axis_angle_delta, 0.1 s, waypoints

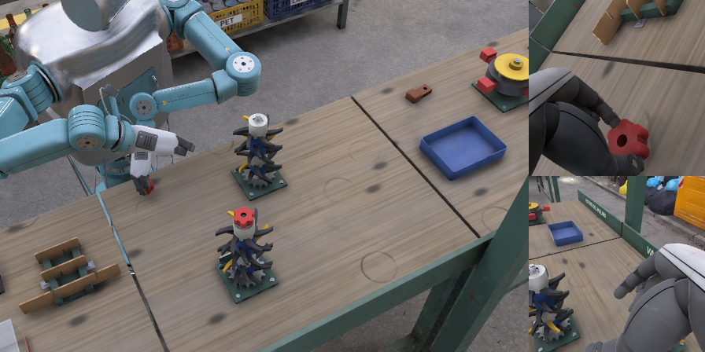R 517 -124 335, -24 58 -78, 93 38 0, 39, tips 15 10 124, 15 83 125, 6 44 74. L 347 -129 49, 0 0 -100, -68 73 0, 18, tips 15 -22 124, 15 -68 125, 7 -44 63. Base. Camera 1241 -625 1274, -43 47 -77, 74 67 0

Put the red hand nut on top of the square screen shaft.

right position: 0.0 0.0 0.0; rotation: -0.41 -0.88 -0.23 0.5; gripper: 3.9; thumb: 0.0 0.0 0.0; index: 0.0 -0.1 0.0; middle: 0.0 0.0 0.0
left position: 1.5 1.9 4.2; rotation: -0.16 0.18 -0.97 1.2; gripper: 0.3; thumb: 0.2 -1.9 -0.5; index: 0.2 1.9 -0.5; middle: 0.0 -0.1 -0.1
base: 0.0 -0.1 0.0
